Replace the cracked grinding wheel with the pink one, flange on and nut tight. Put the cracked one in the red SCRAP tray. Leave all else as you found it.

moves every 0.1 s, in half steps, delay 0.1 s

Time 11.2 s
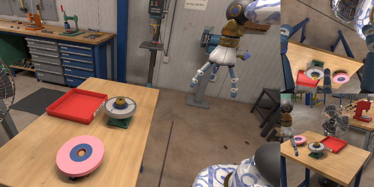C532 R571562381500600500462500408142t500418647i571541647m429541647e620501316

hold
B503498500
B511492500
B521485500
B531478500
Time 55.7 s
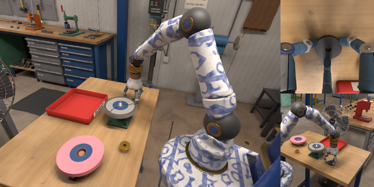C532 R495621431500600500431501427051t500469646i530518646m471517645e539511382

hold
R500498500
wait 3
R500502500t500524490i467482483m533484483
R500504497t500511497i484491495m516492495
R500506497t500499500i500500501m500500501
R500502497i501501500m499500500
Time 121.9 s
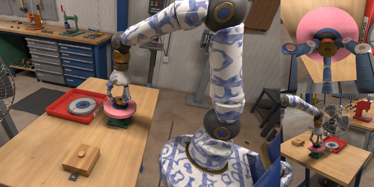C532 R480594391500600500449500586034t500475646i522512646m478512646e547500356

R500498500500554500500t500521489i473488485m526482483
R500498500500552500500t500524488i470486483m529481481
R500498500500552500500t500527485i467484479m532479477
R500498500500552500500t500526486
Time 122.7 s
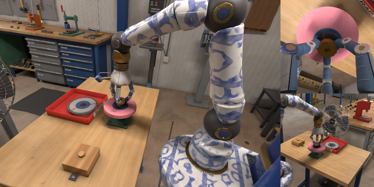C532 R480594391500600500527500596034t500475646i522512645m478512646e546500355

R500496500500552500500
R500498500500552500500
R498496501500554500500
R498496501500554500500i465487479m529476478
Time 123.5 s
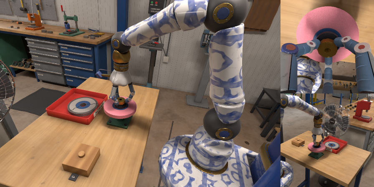C532 R480595391500600500553500585036t500474646i524510646m479516646e546500354

hold
Rt500519491i473491487m522479485
Rt500506498i492498497m507493497
Rt500499500i500501500m499500500
R502498499t500499500i501501500m499500500
R502488499t500499500i501501500m498500500
R500476500t500498500i501501500m498500500
R500456500t500493500i504504500m493503500
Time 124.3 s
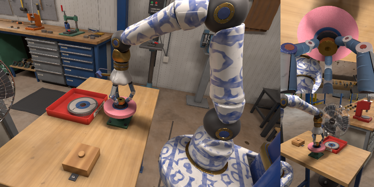C532 R480591391500600500553500585041t500472646i527511646m477516646e547500354

R502442499t500487500i509508500m488505500
R508430497t500483500i513511500m484507500
R515420494t500482500i515511500m483508500
R529424486t500482500i516511500m483508500
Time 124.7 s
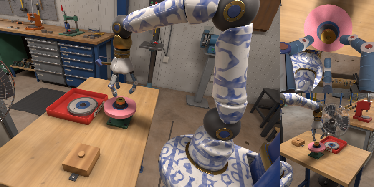C532 R483575389500600500553500585078t500452646i540523646m460524647e553499352

R543434478t500482500i516510500m483509500
R557448472t500482500i516510500m483509500
R562460469t500483501i516510500m483509500
R557470470t500481500i516510500m484509500
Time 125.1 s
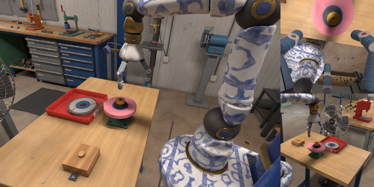C532 R494565384499600501553500585118t500432647i558533647m442534647e567497348

R548482474t500488501i513508500m487507500
R529492486
Rt500496500
Rt500498499i501500500
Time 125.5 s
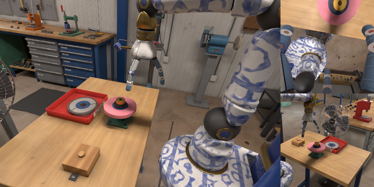C532 R500562380500600500553500585142t500418647i571541647m429541647e574497346

hold
hold
hold
hold
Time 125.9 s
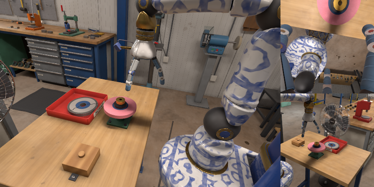C532 R500562380500600500553500585142t500418646i571541647m429541647e574497346

hold
hold
hold
hold
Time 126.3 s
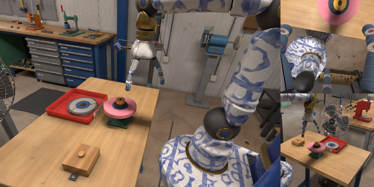C532 R500562380500600500553500585142t500418646i571541647m429541647e574497346

hold
hold
hold
hold
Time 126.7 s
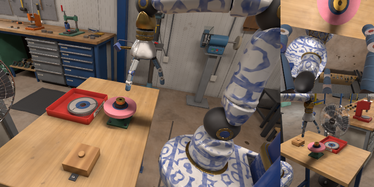C532 R500562380500600500553500585142t500418646i571541647m429541647e574497346

done
